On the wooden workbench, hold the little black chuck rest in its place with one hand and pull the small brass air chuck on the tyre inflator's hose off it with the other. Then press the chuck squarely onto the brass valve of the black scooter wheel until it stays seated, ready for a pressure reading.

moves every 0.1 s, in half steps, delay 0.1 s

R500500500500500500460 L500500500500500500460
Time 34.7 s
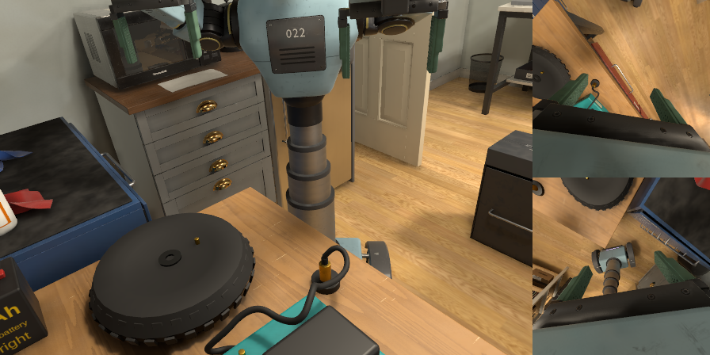C531 R454542424500600500401500515110e412502483 L543549396500600500599500485110e597509445

R505506494497498500460 L498506497502494503460
R516514485494496499460 L497518492505486506460
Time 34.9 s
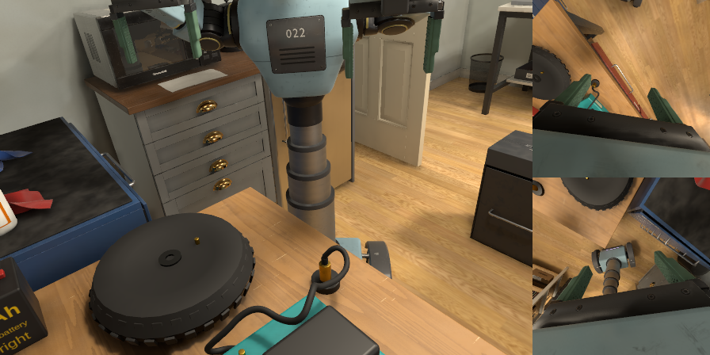C531 R454542423500600499401500514096e412502483 L542550396499600501599501487086e597510445

R532530469492492499460 L495534484511474512500
R548546451486486498460 L495552474517460520500
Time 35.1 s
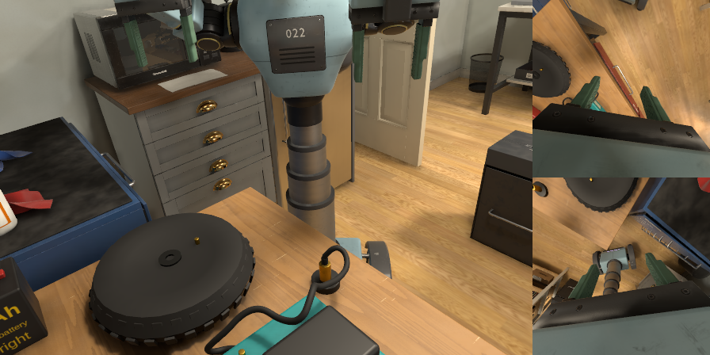C531 R456544422501600497401501513075e412502483 L542552395496600502600504493065e597510444

R562558439482482496463 L490566467524450525500
R570564433479480496500 L487572462526442528500
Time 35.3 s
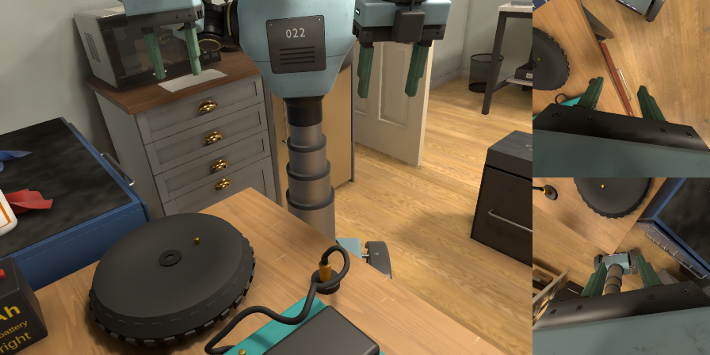C531 R462550416502600492400502507046e414504479 L541558392487599509599512510061e597514442

R573568430476478495500e535524456 L483576460526440531500
R573568428476478495500e538526457 L482576459524440529500
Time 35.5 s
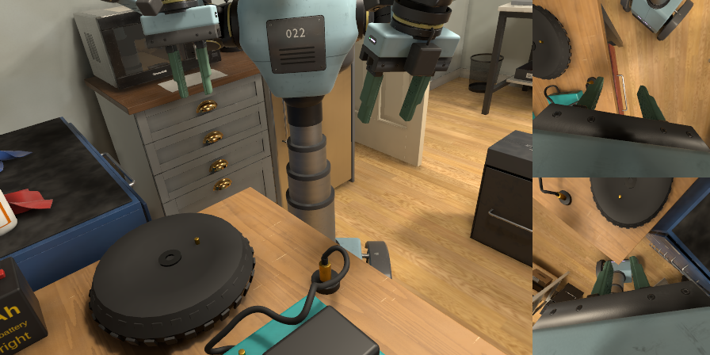C531 R469557408504599484400504499031e417507474 L539566387474596515592520533061e597521440

R572568429476478495500e539532456 L482574459526438528500
R572572429476478495500 L480574457527438530500
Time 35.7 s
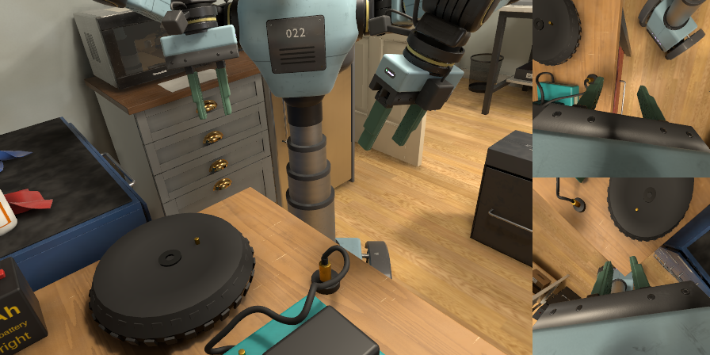C531 R479566399508596475401505488031e424511467 L537576382457589516576525560061e598531437

R570572430476480495500 L480574457526440531500
R571572432476480495500 L480574457524438529500
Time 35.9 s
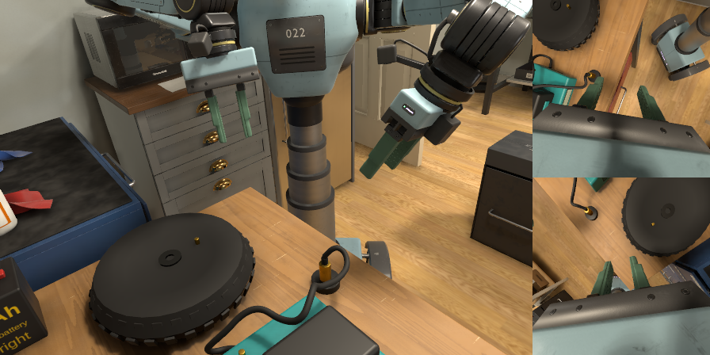C531 R484572393510595470402505482031e426514465 L535582378448584515563526573061e599535436

R568574431476478495500 L478574457524438529500
R566574431476478495500 L475574456524438529500e510556500
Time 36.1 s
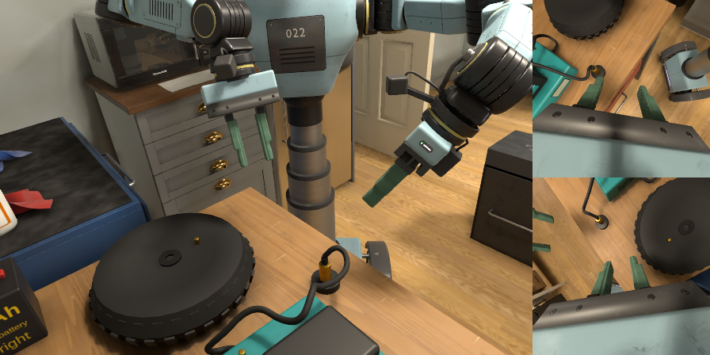C531 R492579386514592463404505474031e431519460 L533590374436576509541524588061e600542436

R561574434476480495500 L473570460524440529500
R556572441476482495500 L471566464523444528500
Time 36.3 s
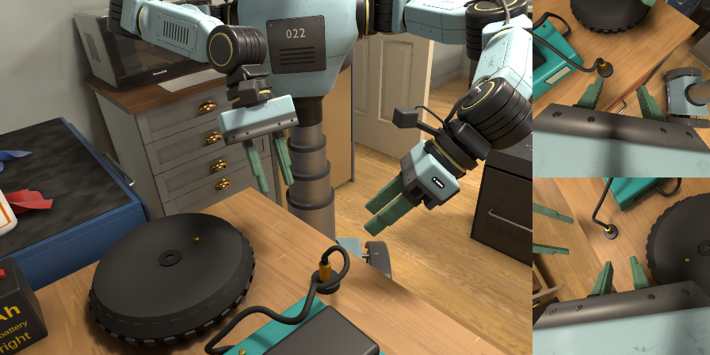C531 R499588378519588457406504466031e436525456 L530598369427568501517518597061e601548436

R546564451479484496500 L471556472520452523500
R533556460483486498500 L472544479514460519500
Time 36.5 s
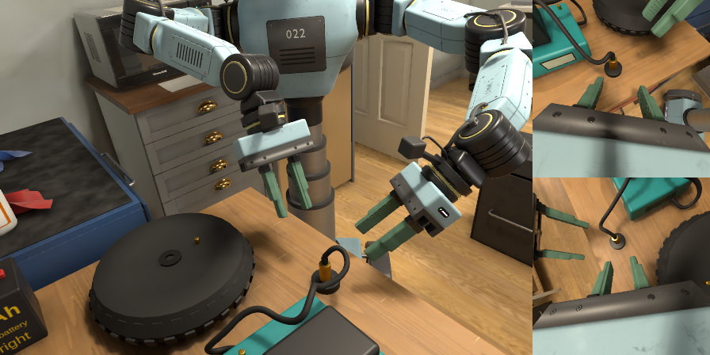C531 R506597371524583451409502459031e443535452 L527606365421560489492507599061e601557436

R521544472489490498500e524532492 L476530485511472514500
R511530482492494499500 L486520491507482510500
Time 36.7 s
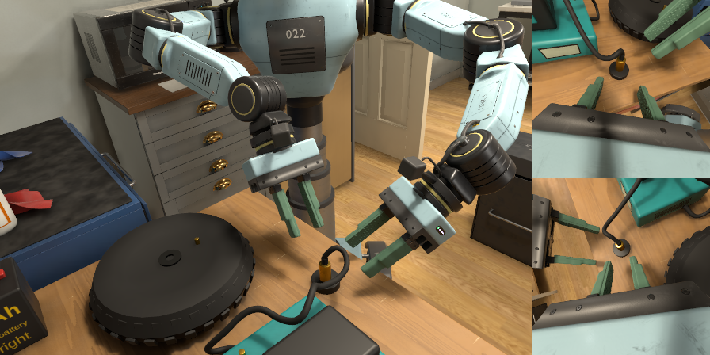C531 R508601369526582448411501455031e444538451 L524609363419557484482503598061e601558437

R506516491494496499500 L490510497504490505500
R502506496
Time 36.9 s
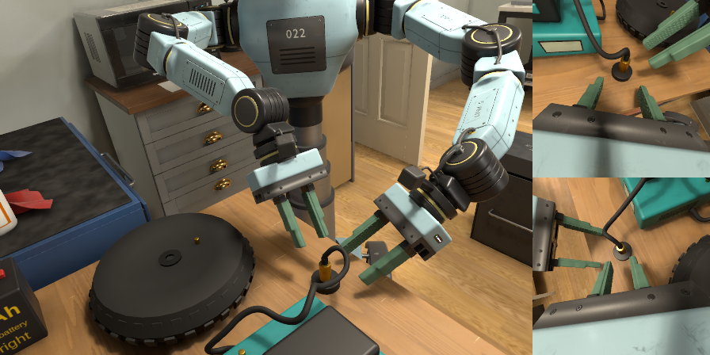C531 R509604367528580447412500453031e446541451 L523611362419555480476500597061e601561437

hold
R500500500
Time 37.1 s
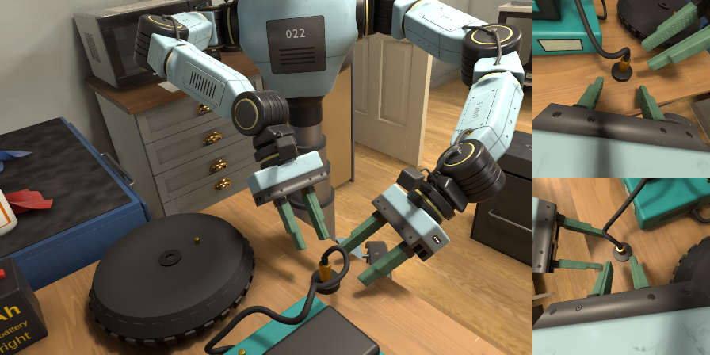C531 R509604367528580447412500453031e447541450 L523611362419555480476500597061e601561437

hold
R501508492 L488502497
R507522480 L470504490
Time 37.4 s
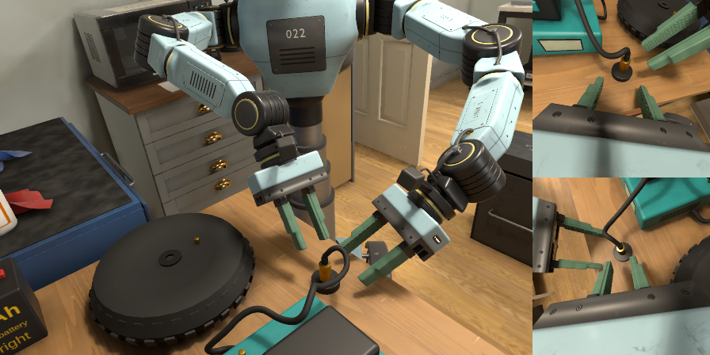C531 R509604367528580447412500453031e447541450 L523611362419555480476500597061e600561437

R513530470 L456508488
R515526464 L456510488
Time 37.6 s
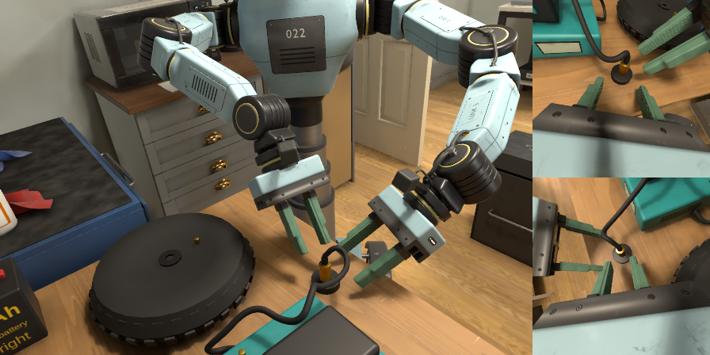C531 R510606365528580447412499453031e449543450 L520611361419555480476500597061e598561436

R514518469 L463510490
R510510480 L475508494
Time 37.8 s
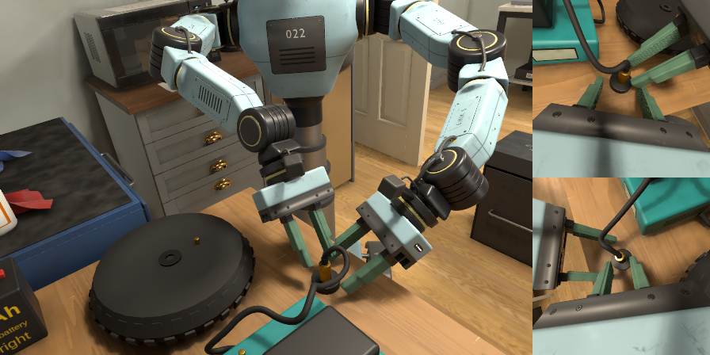C531 R512610360528580447412500453031e456549449 L514612360419555480476500597061e590563435

R506504488 L488506497
hold
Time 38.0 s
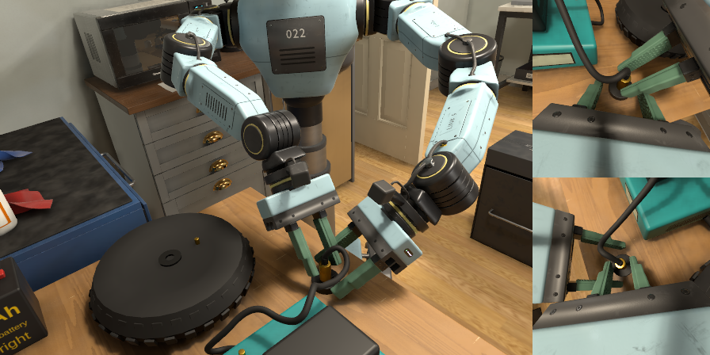C531 R512610359528580447412500453031e458550449 L512613359419555480476500597061e589564435

hold
R500500500499500498470 L500500500500498500460
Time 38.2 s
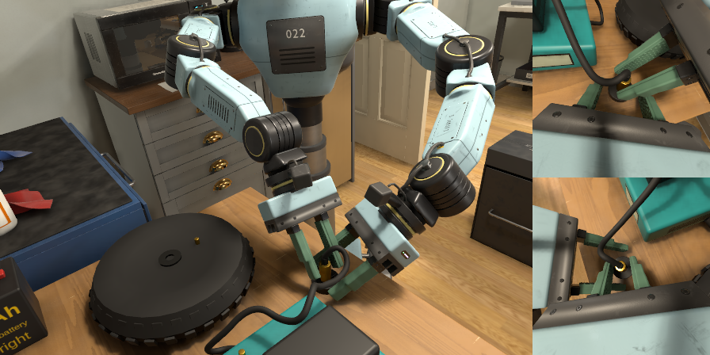C531 R513611358528580447412500453031e459551449 L512613359419555480476500597061e588564435

L500500500500498500460
L500500500500500500460
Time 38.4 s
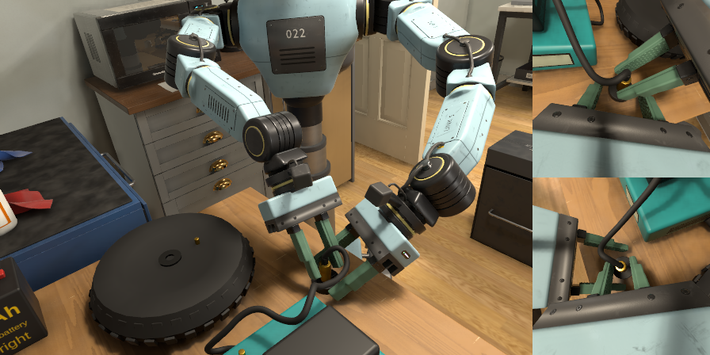C531 R513610358528580447412500453024e459551449 L512614359419555480476500597060e589564435

L500500500500500500460
L500500500500500500490
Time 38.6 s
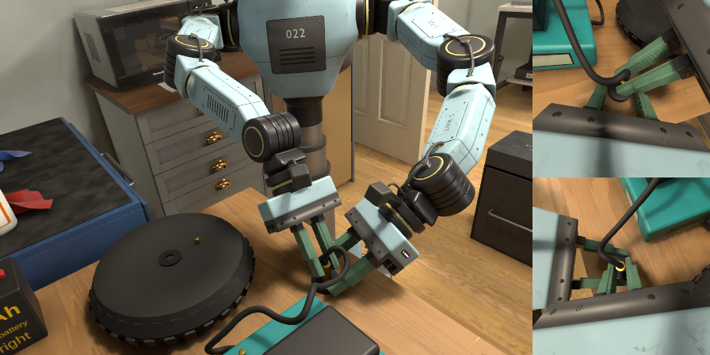C531 R513611358529579446412500453017e459551449 L512614359419555480476500597043e589564435

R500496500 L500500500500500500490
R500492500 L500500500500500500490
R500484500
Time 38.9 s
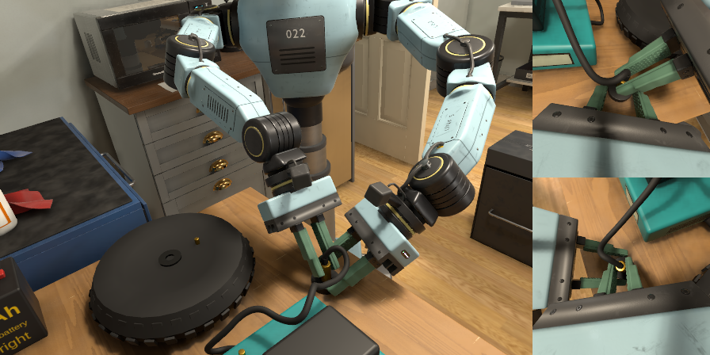C531 R513610358528580447412500453017e459551449 L512613359419555480476500597043e589564435

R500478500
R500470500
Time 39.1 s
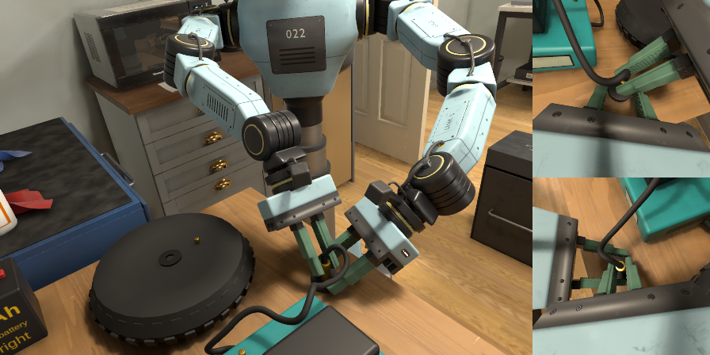C531 R513609358528580447412500453017e459551449 L512613359418554480476500597043e589564435

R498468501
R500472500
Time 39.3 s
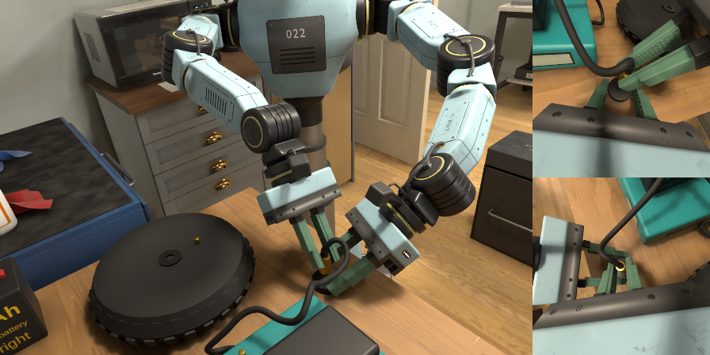C531 R513606358528579446412500453018e458549449 L512614359419555480476500597043e589564435

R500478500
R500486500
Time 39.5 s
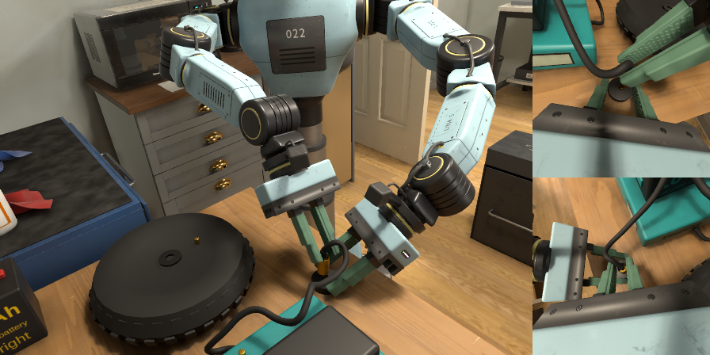C531 R513602358528580446412500453018e457546449 L512614359419555480476500597043e589564435

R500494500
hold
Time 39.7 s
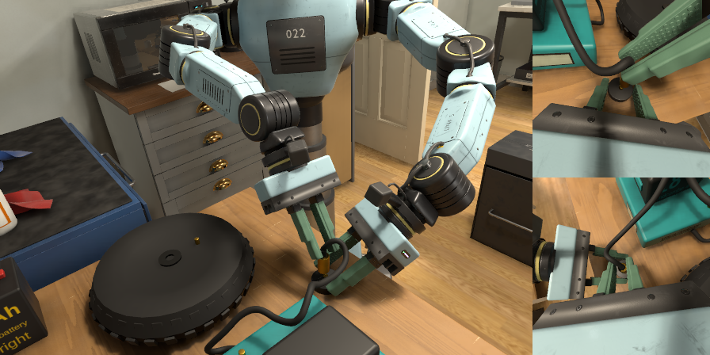C531 R513601358529580446412500453018e457546449 L512614359419555480476500597043e589564435

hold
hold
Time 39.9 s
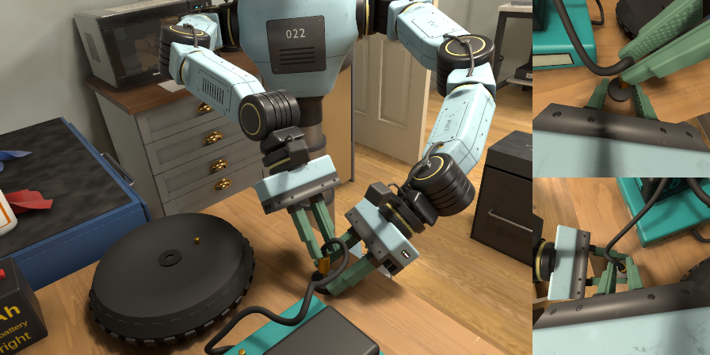C531 R513602358529580447412500453019e457546449 L512614359419555480476500597043e589564435

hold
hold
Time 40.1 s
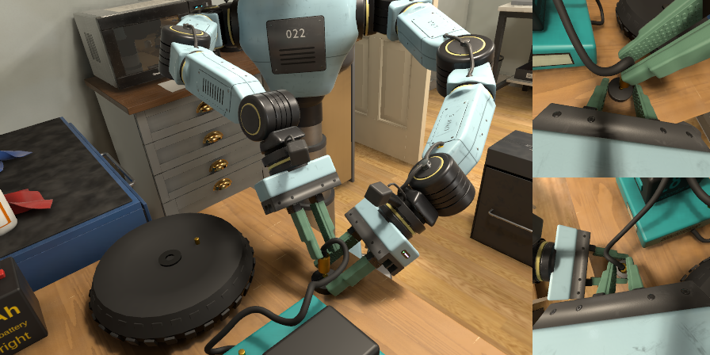C531 R513602358528580447412500453013e457546449 L512614359419555480476500597043e589564435

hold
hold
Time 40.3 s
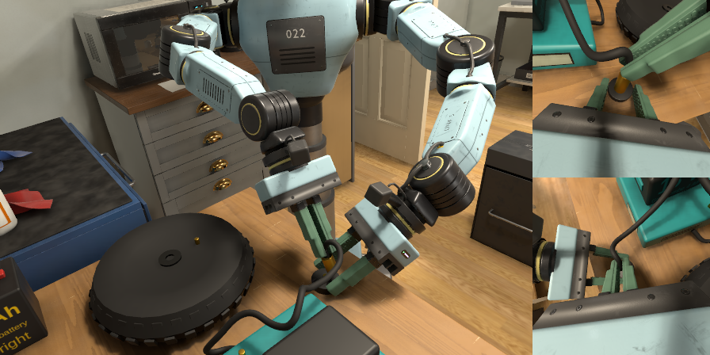C531 R513602358528580447412500453007e457546449 L512614359419555480476500597043e589564435

R498496501 L500500500500500500517
R496480501502502503500
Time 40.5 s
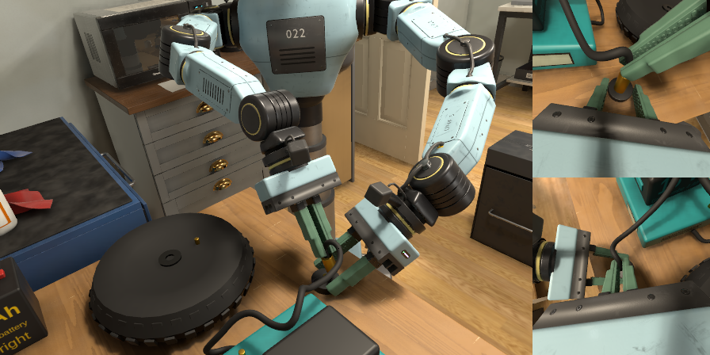C531 R513601358529580447412500453007e457546449 L512614359419555480476500597051e589564435

R487460502502504506500
R466440511502506509500
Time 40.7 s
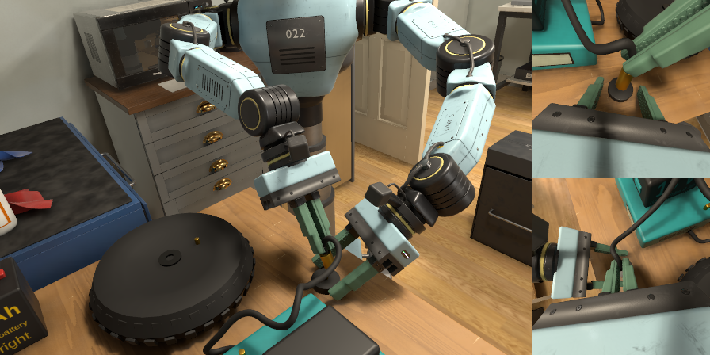C531 R512599358527580447411499454007e457545449 L512614359419555480476500597060e589564435

R436432518501506512500 L503498500
R414442525502506513500 L511490504498504501500
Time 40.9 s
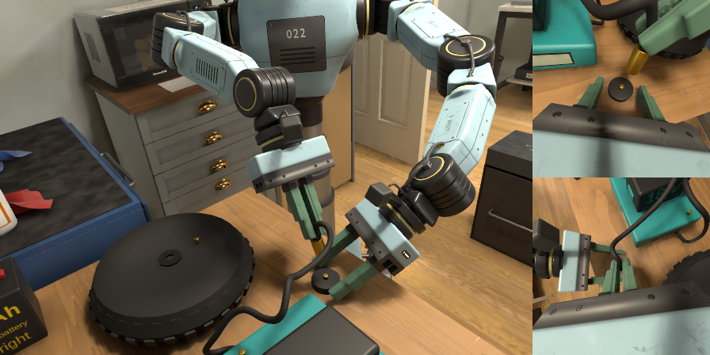C531 R505590360522582446410495456007e451536450 L512613359419555480476500597060e589564435

R404458529502508513500 L525480506500506503500
R400472530502508513500 L540462510499510506500
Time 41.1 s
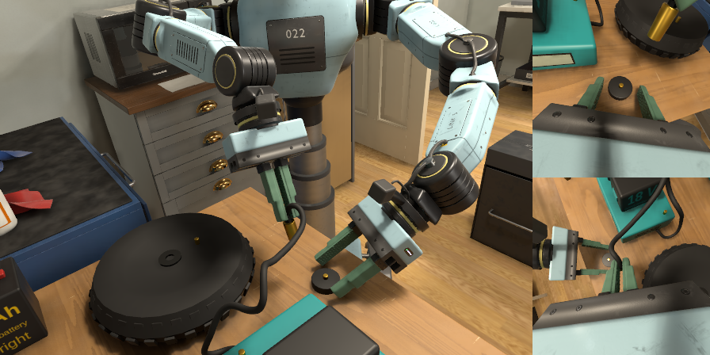C531 R498586363518583447410492457007e447534451 L514612360418554481478500597060e590564435

R397484530504508512500e430464527 L551444514499512506500
R394496529505508514500e436468531 L550432517500514507500
